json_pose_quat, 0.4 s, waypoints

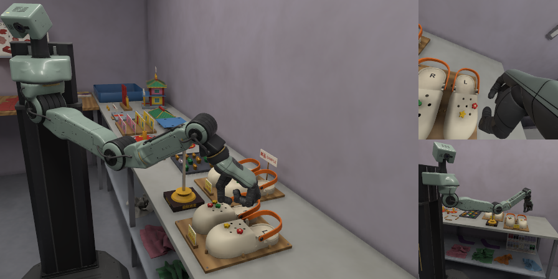R 686 524 174, -1 -6 -100, 46 89 -6, 13, tips 22 34 129, 24 79 131, 8 52 89, -13 49 80. Base. Camera 1423 124 667, -87 36 -33, 37 93 4
{"arm": {"position": [0.686, 0.524, 0.174], "rotation": [0.000, 0.235, 0.972, -0.031], "gripper": 0.013, "thumb": [0.022, 0.034, 0.129], "index": [0.024, 0.079, 0.131], "middle": [0.008, 0.052, 0.089], "ring": [-0.013, 0.049, 0.080]}, "base": [0.000, 0.000, 0.000]}

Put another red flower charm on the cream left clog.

{"arm": {"position": [0.681, 0.510, 0.192], "rotation": [-0.003, 0.267, 0.963, -0.031], "thumb": [0.022, 0.035, 0.128], "index": [0.024, 0.078, 0.131], "ring": [-0.013, 0.049, 0.078]}}
